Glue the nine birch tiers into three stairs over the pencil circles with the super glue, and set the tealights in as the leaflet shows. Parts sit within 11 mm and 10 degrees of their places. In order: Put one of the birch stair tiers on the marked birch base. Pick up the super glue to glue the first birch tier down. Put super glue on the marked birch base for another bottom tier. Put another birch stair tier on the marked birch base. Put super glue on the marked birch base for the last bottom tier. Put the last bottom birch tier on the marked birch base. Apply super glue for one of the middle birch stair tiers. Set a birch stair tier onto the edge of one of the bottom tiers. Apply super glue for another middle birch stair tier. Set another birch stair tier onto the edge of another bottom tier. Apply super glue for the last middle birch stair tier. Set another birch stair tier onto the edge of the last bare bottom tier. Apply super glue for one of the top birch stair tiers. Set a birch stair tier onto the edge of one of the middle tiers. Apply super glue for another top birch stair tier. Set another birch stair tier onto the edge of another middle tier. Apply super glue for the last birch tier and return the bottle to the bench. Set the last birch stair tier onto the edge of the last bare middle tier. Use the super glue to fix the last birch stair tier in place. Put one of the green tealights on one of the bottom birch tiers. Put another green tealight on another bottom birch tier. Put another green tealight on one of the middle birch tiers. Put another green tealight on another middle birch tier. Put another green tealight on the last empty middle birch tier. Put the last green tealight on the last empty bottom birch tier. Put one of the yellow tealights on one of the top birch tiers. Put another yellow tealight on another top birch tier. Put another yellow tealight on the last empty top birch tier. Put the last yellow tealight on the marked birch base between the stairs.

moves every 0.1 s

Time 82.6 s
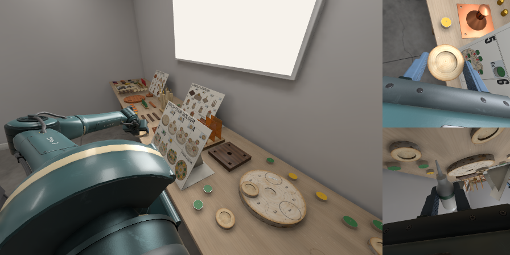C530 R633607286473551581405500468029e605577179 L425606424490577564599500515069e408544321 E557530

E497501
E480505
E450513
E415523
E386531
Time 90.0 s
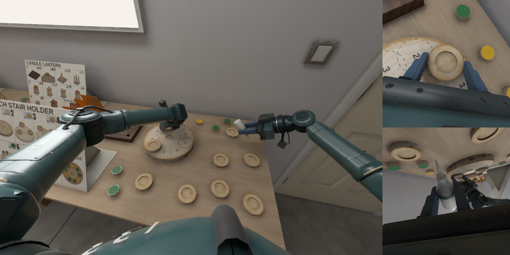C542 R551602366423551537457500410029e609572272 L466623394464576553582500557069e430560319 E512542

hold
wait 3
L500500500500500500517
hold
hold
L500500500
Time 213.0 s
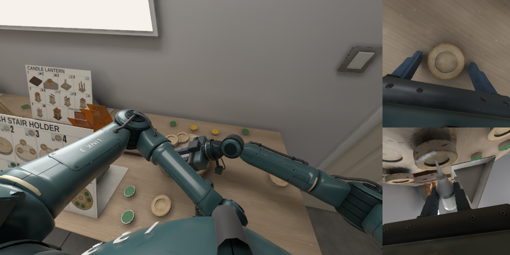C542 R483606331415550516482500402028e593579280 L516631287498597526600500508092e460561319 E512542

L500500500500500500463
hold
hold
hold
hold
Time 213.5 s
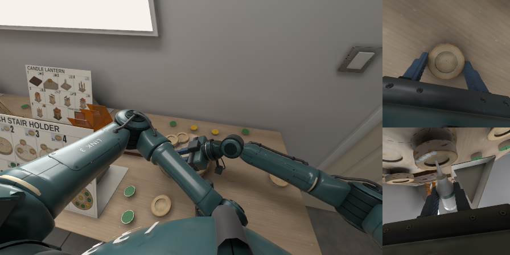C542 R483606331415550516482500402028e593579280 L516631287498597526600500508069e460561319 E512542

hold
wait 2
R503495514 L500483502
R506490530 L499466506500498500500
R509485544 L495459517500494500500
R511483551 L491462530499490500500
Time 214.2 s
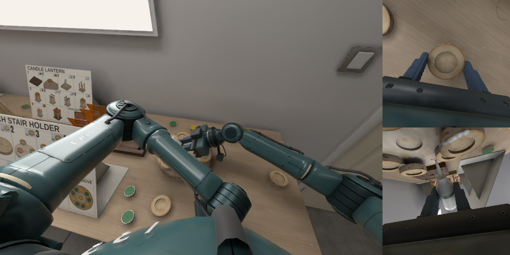C542 R485603342415550515482500402028e589577284 L515620291497597525599500511069e458555321 E512542

R512482554 L488473543499487500500e470477508
R511482553 L486484550500484500500
R511483552 L486491553500483500500
R511483550 L485493554500483500500
R508488537 L486494554501483500500
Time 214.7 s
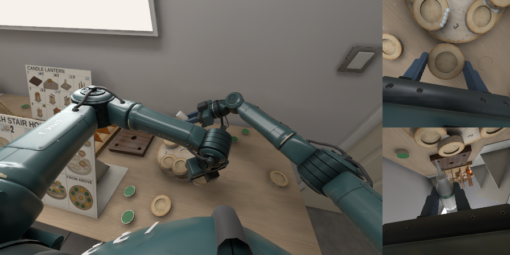C542 R491592371414549515483500401028e574569294 L507611319489597522591501541069e441547324 E512542

R505492523 L486497552501483500500
R503497511 L489505540501487500500
L492511527501491500500
L496510513
hold
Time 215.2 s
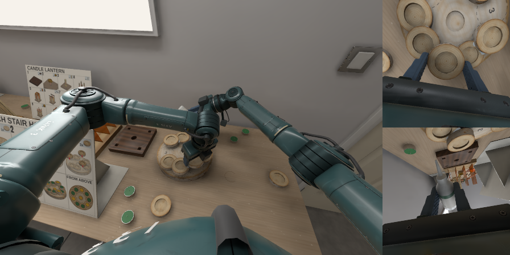C542 R492591375414549516482500402028e569565297 L502613334486597521582500557069e436548323 E512542

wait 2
L500500500
hold
L500502501
L501503501
L501505500
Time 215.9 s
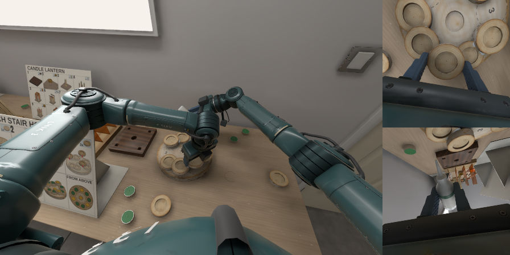C542 R492591375415550516482500402028e569565297 L502614334486597521583500556069e436548323 E512542

L501505500
L500504500
L500502500
hold
hold
hold
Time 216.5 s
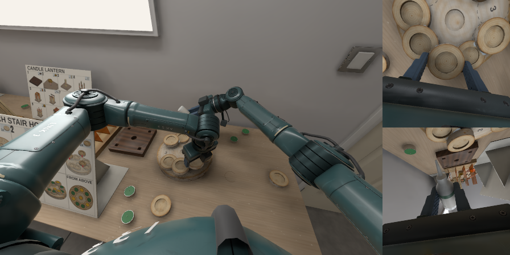C542 R492591375415549516482500402028e569565297 L502616334486597521583500556069e436549323 E512542

L500501500
L500502500
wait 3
L500500500
L500501500
hold
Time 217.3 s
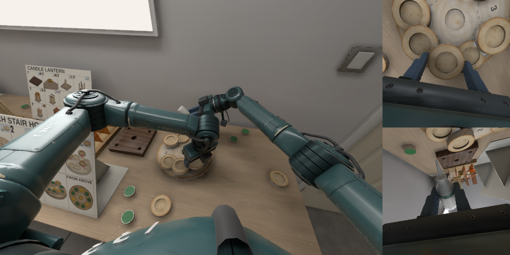C542 R492591375415549516482500402028e569565297 L502616334486597521583500556069e436549323 E512542

hold
hold
hold
L500501500
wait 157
L500500500
hold
hold
L500499500
hold
L500498500
hold
hold
hold
hold
hold
hold
hold
hold
hold
hold
hold
hold
L500500500
hold
hold
hold
hold
hold
hold
hold
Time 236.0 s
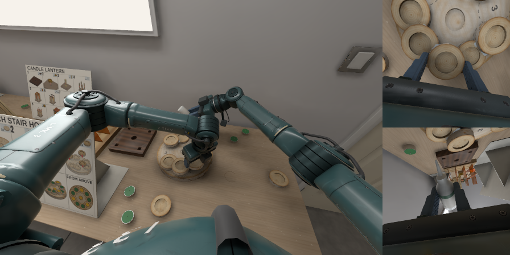C542 R492591375415549516482500402028e569565297 L502617334486597521582500557069e436550323 E512542

L500500500500500500517
hold
hold
hold
L500496499
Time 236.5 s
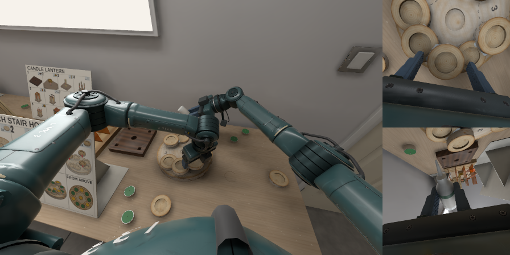C542 R492591375415549516482500402028e569565297 L502617334486597521582500557086e436550323 E512542

L498482498
R500502498 L494469494499500500500
R499508491 L485468482497500498500
R498517484 L475477469495500497506
R497525479 L469488462493500496500
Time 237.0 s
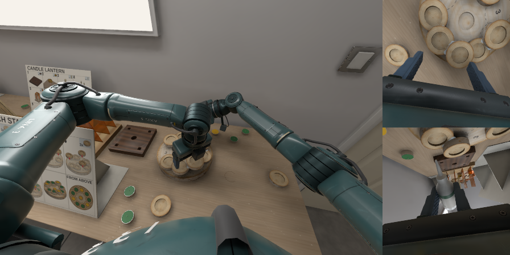C542 R492596371415550516482500402028e572568295 L495604325489598517583500556092e428545322 E512542

R498528479500500501500 L466495460492500496500
R499526485 L466500459492499496500
R499520492 L466503458492499496500
R499510497 L467511460492500496500e460506480
L471520464493500496500e464508479
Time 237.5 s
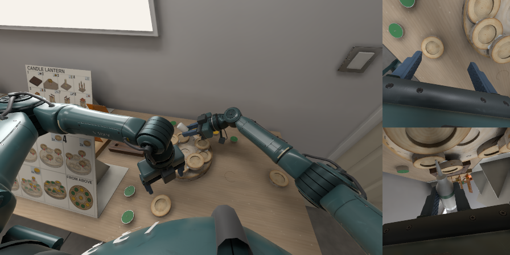C542 R491606365414549516482500402028e574576290 L478606304497600504582500557092e407547314 E512542

L479533473495500497500
L487541484497500498500
L494537493
L498526498
L501513500
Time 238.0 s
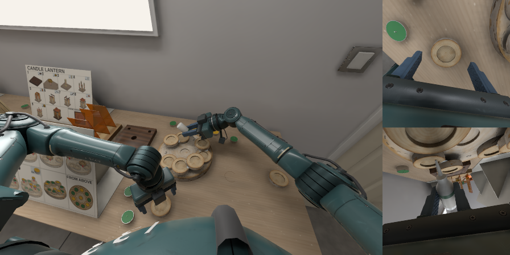C542 R491606365414549516482500402028e574576290 L473622298500600500582500557092e400555307 E512542

hold
L500500500
hold
R500501500
R499502500
R498503500
R498504500
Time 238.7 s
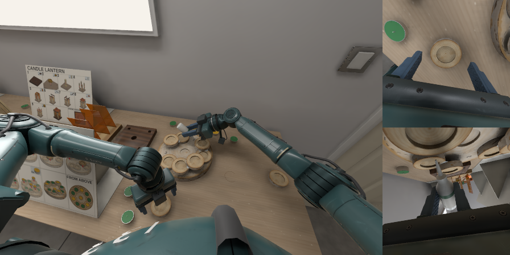C542 R491606365414549516482500402028e574576290 L473623298500600500582500557092e400556307 E512542

R499504500
R500503500
hold
R500501500
R500501500
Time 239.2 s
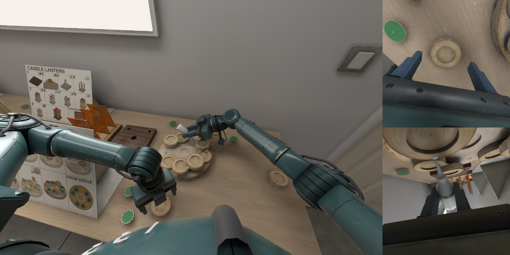C542 R491608365414549516482500402028e573577290 L473623298500600500582500557092e400556307 E512542

R500502500
hold
R500500500
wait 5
R503500503 L499510500
R505500505 L499520500
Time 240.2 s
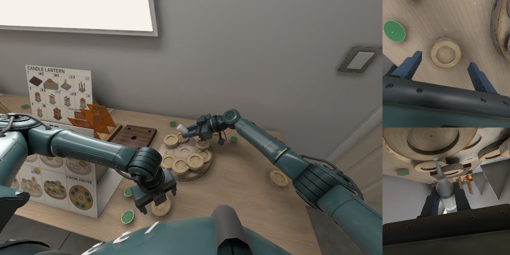C542 R491608366414549516482500402028e573577290 L473624298500600500582500557092e400556307 E512542

R506500506 L499522500
R506500506 L500517501
R507500506 L500510500
R507500506
R507500506 L500500500
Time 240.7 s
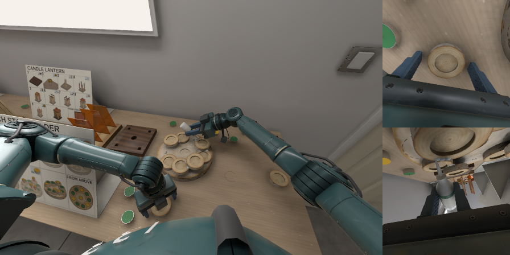C542 R494608369414549516482500402028e572575291 L473632298500600500582500557092e401560306 E512542

R506499505
R503496503
R501493502
R500494500
hold
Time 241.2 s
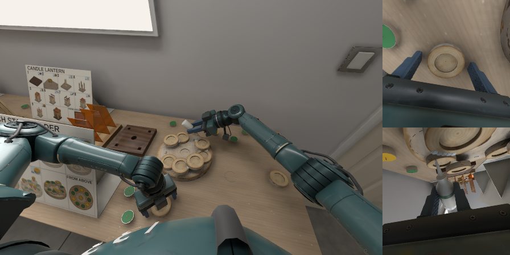C542 R496606370414549516482500402028e572574292 L473632298500600500582500557092e401560306 E512542

R500500500
L500500500500500500463
hold
hold
hold
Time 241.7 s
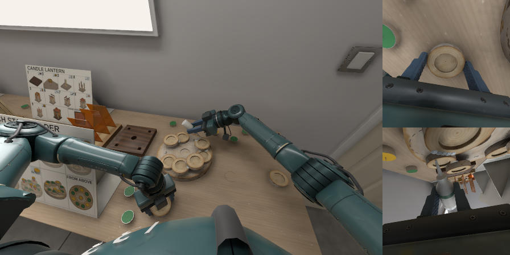C542 R496606370414549516482500402028e572574292 L473632298500600500582500557069e401560306 E512542

hold
hold
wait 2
R511498491 L500485500
R524497481 L500468500
R536496472 L501454501e497477505
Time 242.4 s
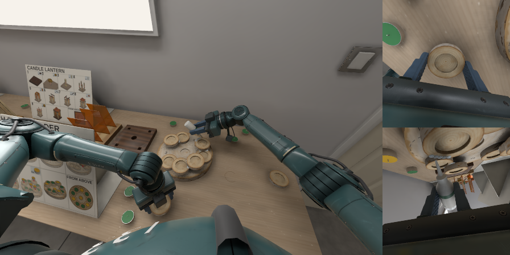C542 R501605366415549516482500402028e579576289 L473625298500600500582500557069e400557306 E512542

R539494469 L502451504e500473507
R540493468 L506454516
R538494469e541500472 L511461528
R530496476 L517475540
R520497484 L520488548
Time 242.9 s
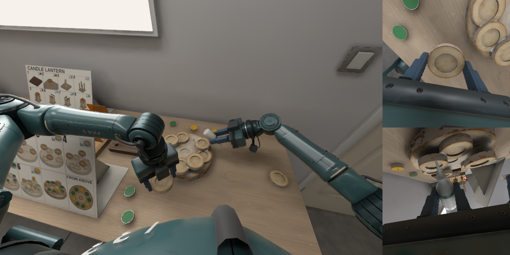C542 R520603352415549516482501402028e601578276 L477604309500600500582500557069e402546311 E512542

R509498492 L520497551
L520500551
L521500551
R500500500 L522500552
L521500552e529496512
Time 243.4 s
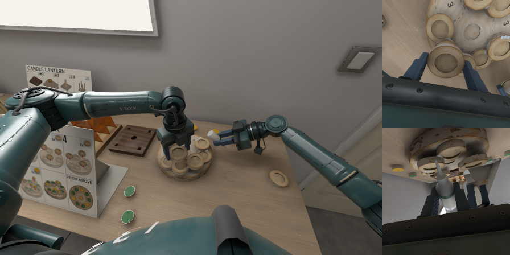C542 R522602350414549516482500402028e603578273 L487603336499600499582501557069e415546318 E512542

L520500551
L521500552
L521502551
L520509549
L517517545
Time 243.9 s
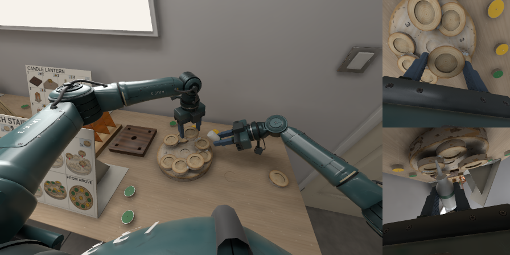C542 R522602350414549516482500402028e603578273 L498605362500600499582501557069e434545323 E512542

L511524530
L505526515
L501518505
L500507501
L500501500501500500500
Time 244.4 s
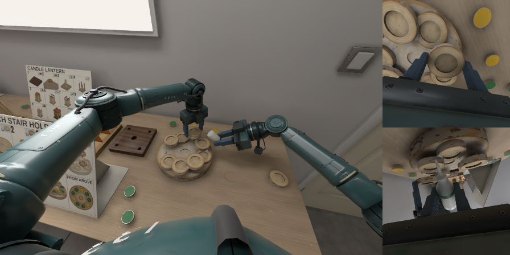C542 R522602350414549516482500402028e603578273 L500614370500600500582501557069e443549323 E512542

hold
L500500500
hold
L500502500
L499504501
L499506501
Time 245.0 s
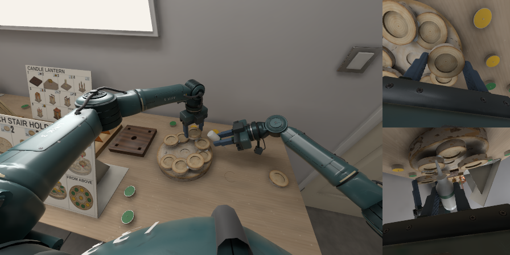C542 R522602350414549516482500402028e603578273 L500615371500600500582500557069e443550323 E512542

L499506500
L499505500
L500503500
L500502500
hold
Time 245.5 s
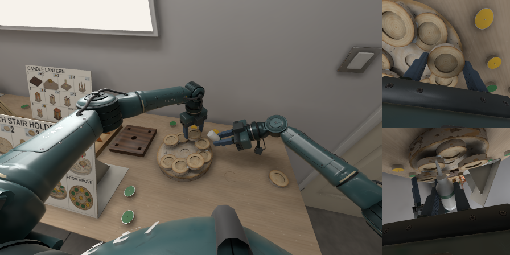C542 R522602350414549516482500402028e603578273 L500617371499600500582500557069e443551323 E512542

hold
hold
L500501500
hold
L500501500
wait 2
L500501500
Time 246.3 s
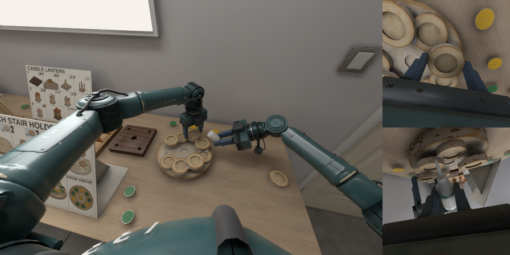C542 R522602350414549516482500402028e603578273 L500617371499600500582500557069e443551323 E512542

hold
hold
hold
hold
hold
L500501500
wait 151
L500500500
L500499500
hold
L500498500
hold
hold
hold
hold
hold
hold
hold
hold
hold
hold
hold
L500500500
hold
hold
hold
L500500500500500500517
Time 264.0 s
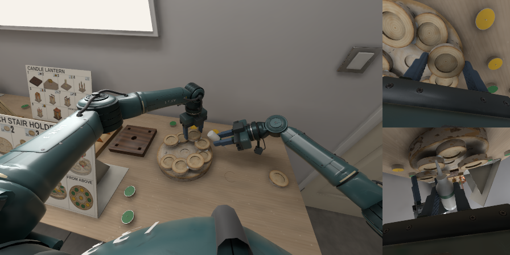C542 R522602350414549516482500402028e603578273 L500618371499600500582500557069e443551323 E512542

hold
hold
hold
R495500501 L498495500
R483500503500500499500 L495482503
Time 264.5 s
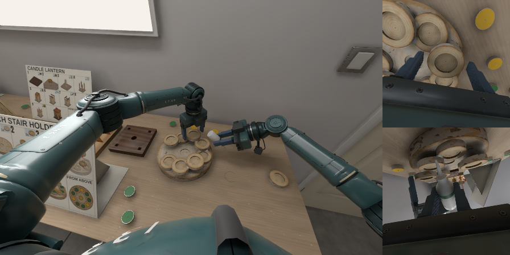C542 R522602350414549516482500402028e602578274 L500617371499600500582500557086e443551323 E512542

R469500506 L487472508
R457499509499500498500 L476472516
R450500510499500497500 L466478522
R446500511500500497500e466494525 L462481525
R447500510500501497500e465493524 L461483525
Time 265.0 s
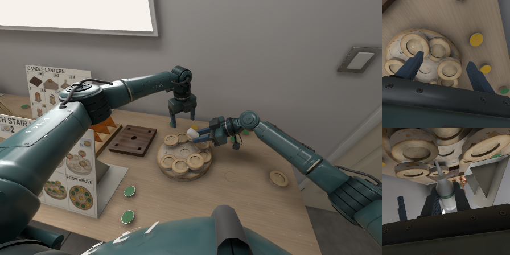C542 R499603354416552515483500402028e589578284 L487605379500600500582500557086e436545324 E512542

R448499511500501498500e462492522 L461483526
R447500511500500498500 L461484526
R447500511500500497500 L463485524
R447501510500501497500 L469487520
R448502510500501498500 L478491514501500500500
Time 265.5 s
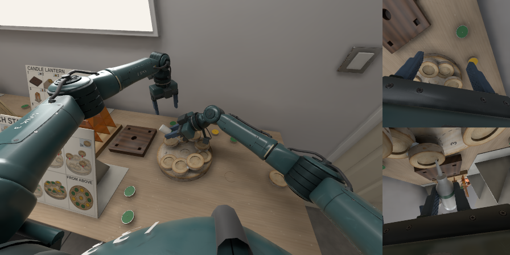C542 R471603359419556515482500402028e565573294 L467596391500600500582500557086e435540324 E512542

R453506509500500498500 L488495508
R465512507500500498500 L494497504
R479514505
R492509503
hold
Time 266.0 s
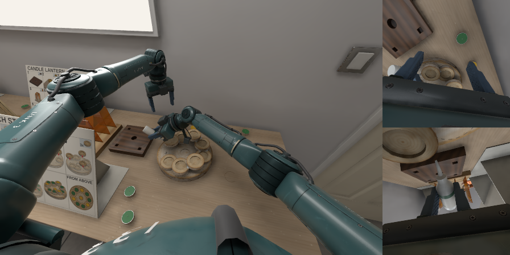C542 R455608362420558514482500402028e546570295 L464595393500600500582500557086e435540324 E512542

hold
hold
R501502500
R501504500
R501504500
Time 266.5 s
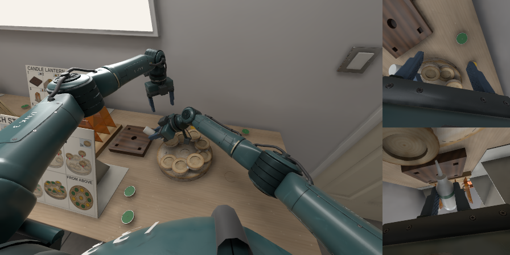C542 R456608362420558515482500402028e546570295 L464595393500600500582500557086e435540324 E512542

R500503500
R500503500
R500503500
hold
R500501500
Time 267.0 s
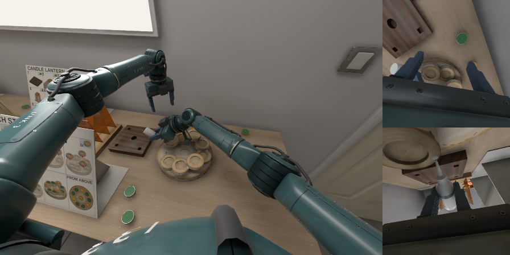C542 R456610362420558515482500402028e545571294 L464595393500600500582500557086e435540324 E512542

R500501500
R500502500
hold
R500500500
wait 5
R503500498
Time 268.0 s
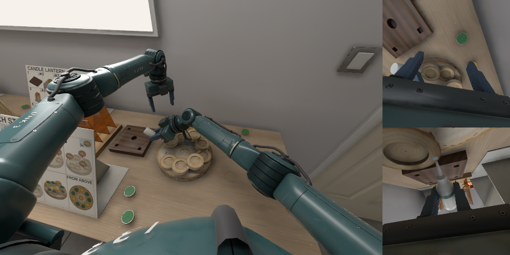C542 R456610362420558515482500402028e545571294 L464595393500600500582500557086e435540324 E512542

R506500495
R509500495
R509500496
R509500497
R508500497
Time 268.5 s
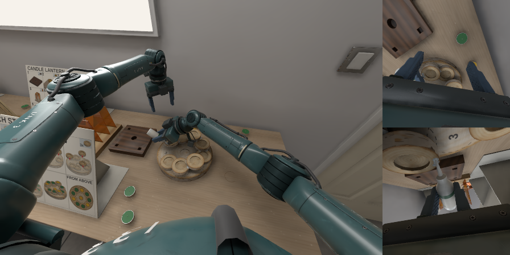C542 R460610360420558515482500402028e551573294 L464595393500600500582500557086e435540324 E512542

R509500497
R508499497
R505496498
R502493499
hold
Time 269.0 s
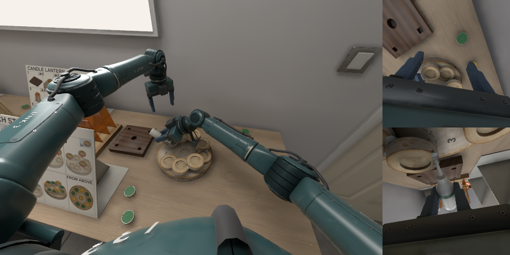C542 R463608359420558515482500402028e556574294 L464595393500600500582500557086e435540324 E512542

hold
hold
R513498499509498493500
R527497498518497486500
R539498497524495481500
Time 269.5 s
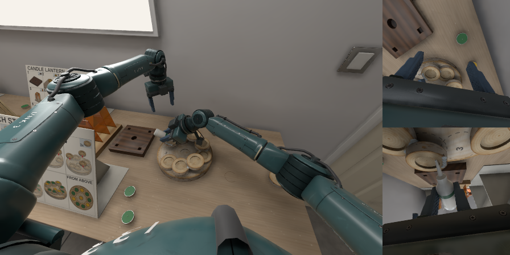C542 R470607358428565523486519403028e563573294 L464595393500600500582500557086e435540324 E512542

R542501496525494479500e542484501
R542502497525493477500
R543502496524493475500
R544501496523493474500
R544500497523492474500
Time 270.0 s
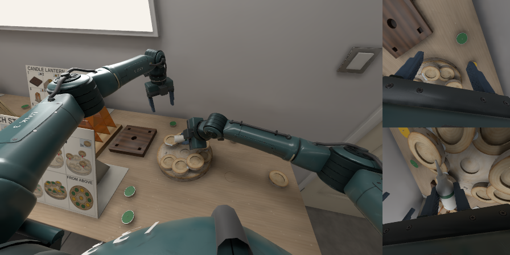C542 R493608357454575548515560422028e582565294 L464595393500600500582500557086e435540324 E512542

R543500497522492473500
R543500497521493472500
R543499496519493471500
R544498496518493471500
R544498496518494470500
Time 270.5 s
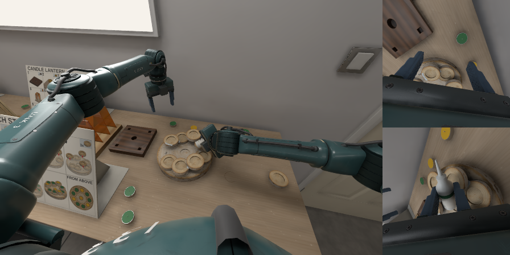C542 R516608355483568571558565451028e594558291 L464595393500600500582500557086e435540324 E512542

R544498496517495469500e512486497
R543497496515495468500
R543497496514496467500
R543498495513497468500
R543500495513498467500
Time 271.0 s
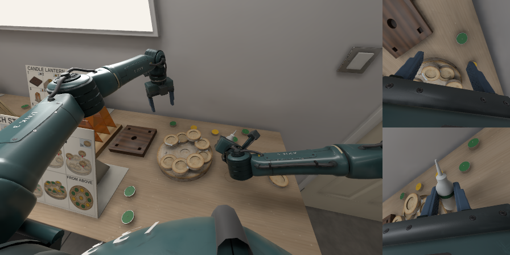C542 R539606353512547587590532471028e600552289 L464595393500600500582500557086e435540324 E512542

R542509495512499468500
R538518494510500470500e496507501
R525525496506500480500e492512502
R511526498503500490500e491515502
R503518499
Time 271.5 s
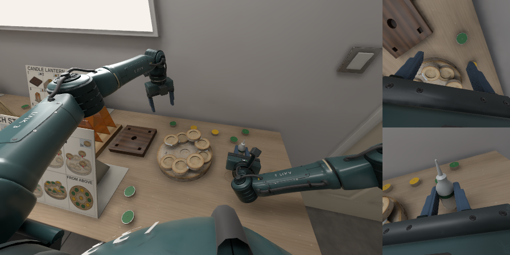C542 R553617351525528593596500474028e598555289 L464595393500600500582500557086e435539324 E512542

R501507499
hold
R500500500
hold
R500502501
R500504500e501507497
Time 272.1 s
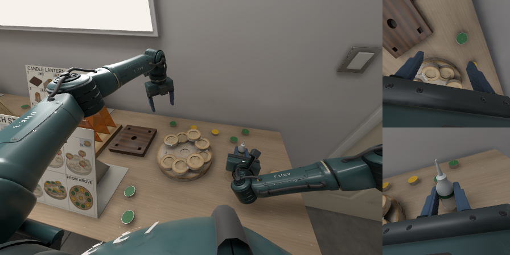C542 R553617351525528592596500474028e597557289 L464595393500600500582500557086e435539324 E512542

R500505500e503510495
R500505500e503509495
R500505500499500500500e502507496
R500504500e501503498
R501504499
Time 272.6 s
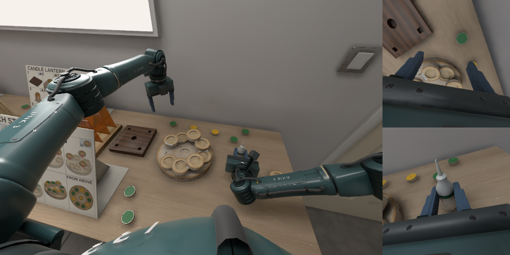C542 R553620351526529592596500473028e598561287 L464595393500600500582500557086e435540324 E512542

R500504500
R500504500
R500504500
R500504499
R500503500
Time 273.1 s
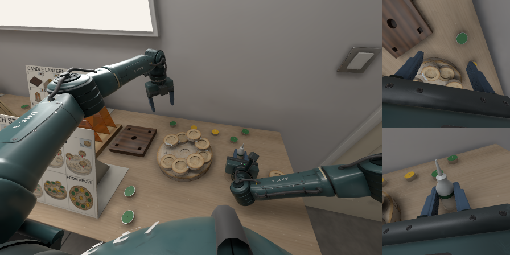C542 R553622351526529592596500473028e598562287 L464595393500600500582500557086e435540324 E512542

R500503500
R500500500
hold
hold
hold
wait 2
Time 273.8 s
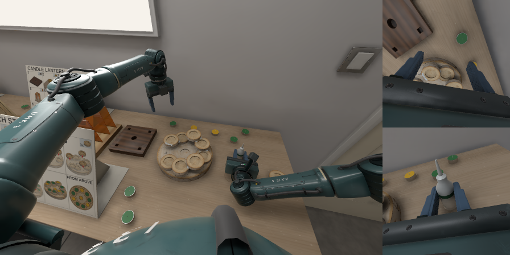C542 R553622351526529592596500473028e598562287 L464595393500600500582500557086e435540324 E512542

R500500500500500500528
hold
hold
hold
hold
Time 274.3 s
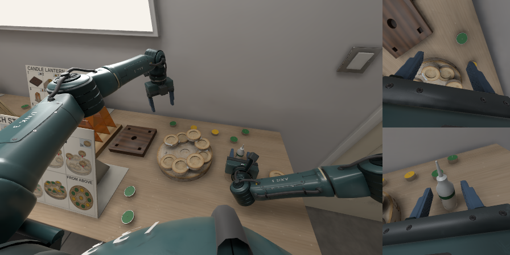C542 R553622351526529592596500473056e598562287 L464595393500600500582500557086e435540324 E512542

hold
R498493494
R495479484
R495464480
R498452486499500501500
